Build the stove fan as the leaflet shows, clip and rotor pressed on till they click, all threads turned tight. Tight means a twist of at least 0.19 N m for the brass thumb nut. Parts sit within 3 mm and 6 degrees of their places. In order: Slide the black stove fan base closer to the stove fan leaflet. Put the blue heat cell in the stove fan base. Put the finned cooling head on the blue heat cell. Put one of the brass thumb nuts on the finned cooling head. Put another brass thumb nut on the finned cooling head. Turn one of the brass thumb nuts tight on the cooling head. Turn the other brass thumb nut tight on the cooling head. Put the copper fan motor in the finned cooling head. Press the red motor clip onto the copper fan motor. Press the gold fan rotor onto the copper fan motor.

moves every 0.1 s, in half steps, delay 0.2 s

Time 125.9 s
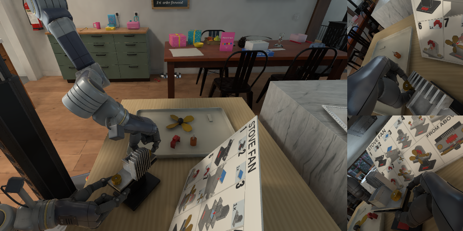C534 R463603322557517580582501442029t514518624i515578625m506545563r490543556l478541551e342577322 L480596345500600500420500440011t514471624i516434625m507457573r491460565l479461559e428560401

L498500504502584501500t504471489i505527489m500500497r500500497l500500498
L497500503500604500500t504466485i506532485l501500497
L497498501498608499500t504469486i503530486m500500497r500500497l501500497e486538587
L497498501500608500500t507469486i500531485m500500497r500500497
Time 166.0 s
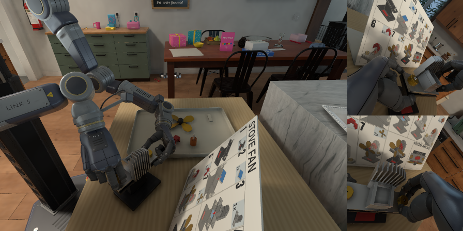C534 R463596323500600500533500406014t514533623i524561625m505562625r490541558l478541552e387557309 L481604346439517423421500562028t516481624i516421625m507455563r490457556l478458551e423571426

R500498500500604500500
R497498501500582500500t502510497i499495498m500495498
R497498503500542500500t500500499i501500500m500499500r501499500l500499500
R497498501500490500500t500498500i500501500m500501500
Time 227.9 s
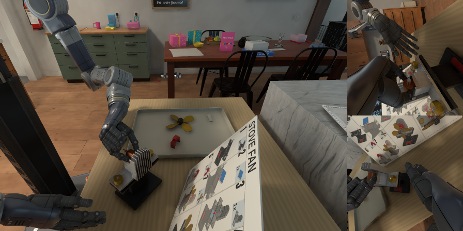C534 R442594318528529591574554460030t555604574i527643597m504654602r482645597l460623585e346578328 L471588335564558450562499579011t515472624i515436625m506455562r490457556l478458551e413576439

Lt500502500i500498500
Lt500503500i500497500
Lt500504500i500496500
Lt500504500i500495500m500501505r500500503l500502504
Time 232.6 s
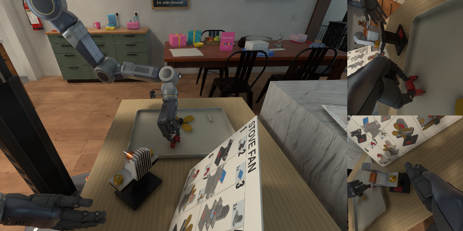C534 R442594318528529591574554460030t555604574i527643597m504654602r482645597l460623585e346578328 L501613382543587475551500586013t515473624i515434625m506456574r490460566l478461560e426569446

Lt501494499i501506498m500500499r500500499l501500499
Lt501488497i502512496m500500497r500500497l501500497
Lt501484496i502514495
Lm500500497r500500497l501500497
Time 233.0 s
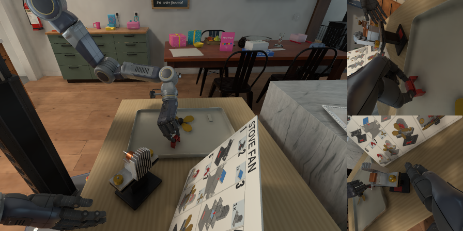C534 R442594318528529591574554460030t555604574i527643597m504654602r482645597l460623585e346578328 L501613382543586475551500586011t515473624i515437626m506456574r490460566l478461560e426569446

L499494502t501484495i502514495m500500497r500500497l501499497
L499488502m500500497
L498480499m500500497r500500497l500500498
L498474499m500500497r500499497l500500498
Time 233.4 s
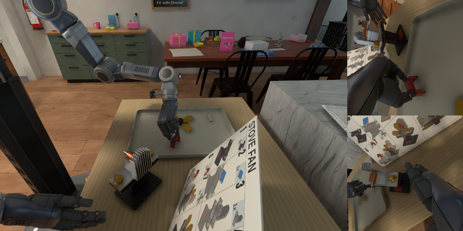C534 R442594318528529591574554460030t555604574i527643597m504654602r482645597l460623585e346578328 L501613382543587475551500586009t515471624i515438625m507456570r490460562l479461556e426569447

L497468501
L497464501i502515495m500500497r500499497l500499498
L497466501
L498472499
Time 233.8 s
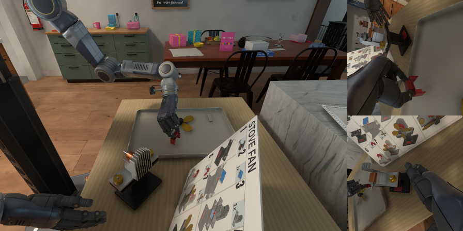C534 R442594318528529591574554460030t555604574i527643597m504654602r482645597l460623585e346578328 L501607382543586475551500586009t515471624i515437625m507456566r490459558l479460553e427569447

L498484499m500499498r500499499l500499499
L497494501
hold
Lr499499499
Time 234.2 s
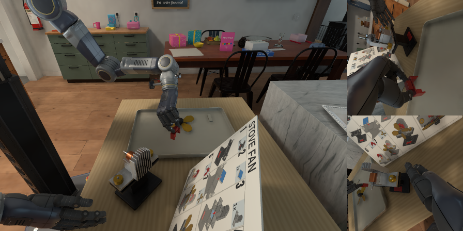C534 R442594318528529591574554460030t555604574i527643597m504654602r482645597l460623585e346578328 L501602382543586475551500586009t515471624i515437625m507455563r490458557l478459551e427568447

L497496497
L496486483
L492472467500502500500
L486458449500504500500
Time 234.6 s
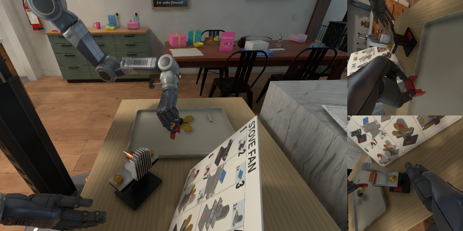C534 R442594318528529591574554460030t555604574i527643597m504654602r482645597l460623585e346578328 L501601381543587475551500586010t515471624i515437625m507455563r490458556l478459551e428568447

L481448436500506500500e531482489
L474442431500506500500
L468440431499506502500
L457444431499506502500
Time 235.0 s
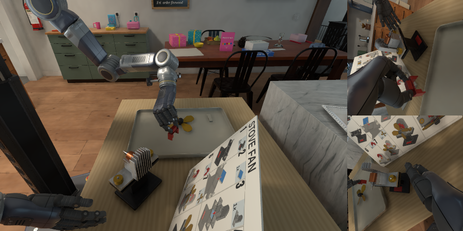C534 R442593318528529591574554460030t555604574i527643597m504654602r482645597l460623585e346578328 L498592369542587473554500584010t515471624i515437625m507455563r489458556l478459551e434565444

L449446434498504499500
L441448439498504499500
L435452443500506500500
L429458445500506500500
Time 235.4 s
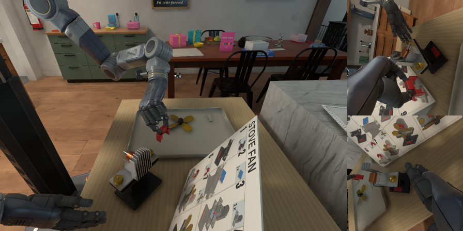C534 R442594318528529591574555460030t555604574i527643597m504654602r482645597l460623585e346578328 L490581355541587472556500583010t515471624i515437625m507455563r489458556l478459551e437563440

L430466448500506500500
L445490450
L466514452499504502500
L490528466
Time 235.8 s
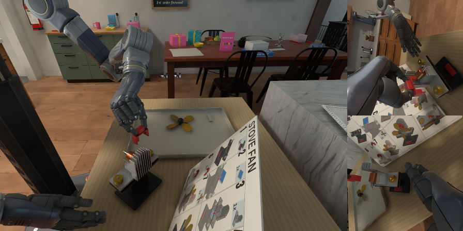C534 R442594318528529592574554460030t555604574i527643597m504654602r482645597l460623585e346578328 L474571341539587470560500580010t515471624i515437625m507455563r489458556l478459551e439562433

L508528481498500499500
L507518494
L500506500
hold
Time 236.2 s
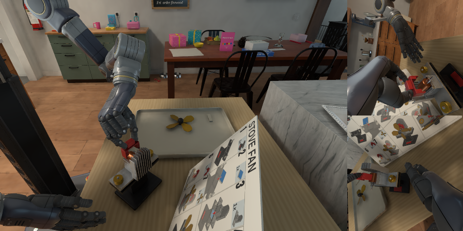C534 R442594318528529592574555460030t555604574i527643597m504654602r482645597l460623585e346578328 L472576334539587470561501579010t515471624i515437625m507455563r489458556l478459551e438562430

hold
L498504504
L498510504500502500500
L498514504
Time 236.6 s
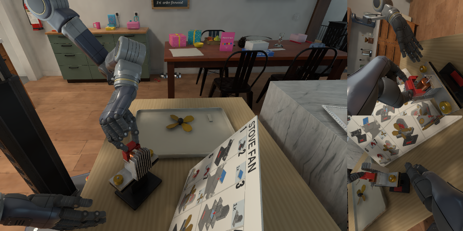C534 R442593318528529591574554460030t555604574i527643597m504654602r482645597l460623585e346578328 L472577334539587469561501579010t515471624i515437625m507455563r489458556l478459551e438562430

L499514502e502500505
L499512502
L499510502
L497508501
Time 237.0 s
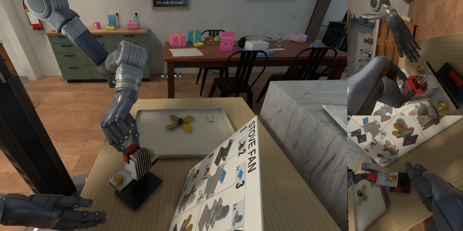C534 R442594318528529592574554460030t555604574i527643597m504654602r482645597l460623585e346578328 L472580334538587469562501579010t515471624i515437625m507455563r489458556l478459551e437563431

L497506501
hold
hold
L499506502t502481495i503518494
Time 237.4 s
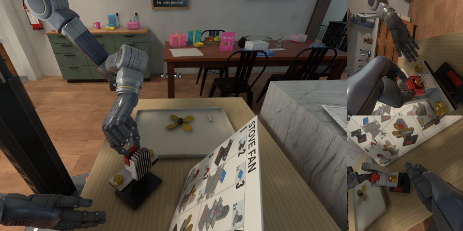C534 R442593318528529591574554460030t555604574i527643597m504654602r482645597l460623585e346578328 L472582334539587469562501579010t515471624i515437625m507455563r489458556l478459551e437563432

L499514502t504471488i506529487m500500501r500500501
L499518502502500501500t505466485i507533484
L499522502r500499500
L499524502i507534483
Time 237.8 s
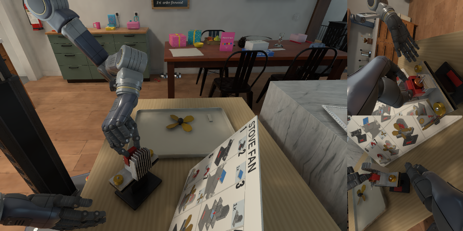C534 R442593318528529591574554460030t555604574i527643597m504654602r482645597l460623585e346578328 L472583334539586468562501579009t514470624i515437625m507455563r490458556l478459551e436564432

L500526500t505466485m500500499
L500528500
L500530500
L500532500
